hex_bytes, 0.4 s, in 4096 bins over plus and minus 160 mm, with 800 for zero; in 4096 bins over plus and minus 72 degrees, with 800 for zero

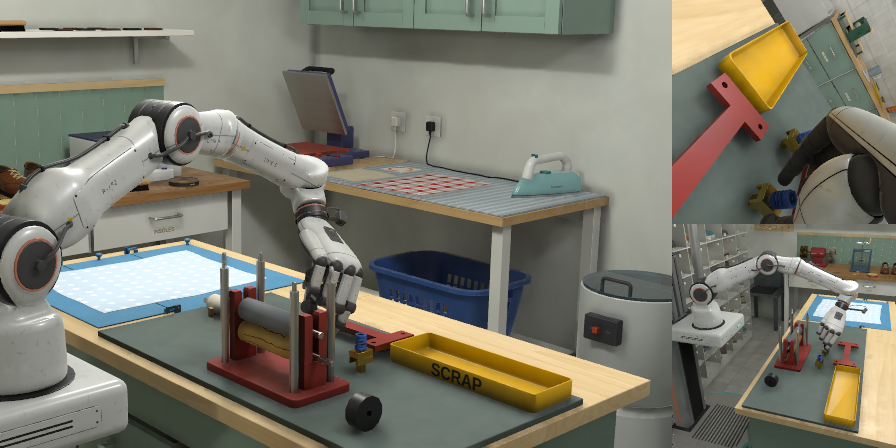R -19 590 1850, -26 94 -22, 67 1 -74, 22, tips 21 36 177, 21 97 178, 9 62 105, -14 57 91, -30 56 84. Base. Camera 660, 0 21 98, 100 -1 0

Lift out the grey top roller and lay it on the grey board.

72D8055DB800800800D8E800800800800800800800800800800800800800800800800800800
